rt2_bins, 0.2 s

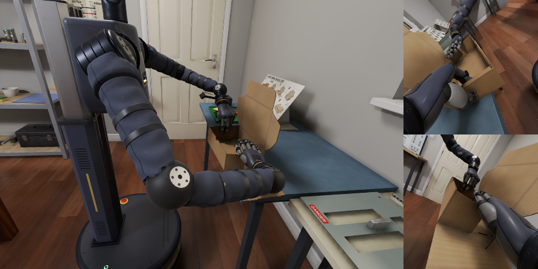R 491 -153 753, -3 61 -79, 16 79 59, 28, tips 49 106 74, 27 143 97, 4 154 102, -18 145 97, -40 123 85. L 474 84 792, 2 -17 -99, -7 98 -17, 3, tips 16 -38 122, 23 -57 123, 5 -57 123, -10 -44 58, -22 -41 51. Base. Camera 209 -732 1182, 17 88 -44, 98 -16 6

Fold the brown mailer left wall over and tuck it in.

0 128 128 128 128 128 128 180 128 128 128 128 128 128 128 128 128 128 128 128 128 128 127 127 128 125 128 128 128 255 128 128 128 128 128 128 128 128 128 128 128 128 128 128 128 128 128 128
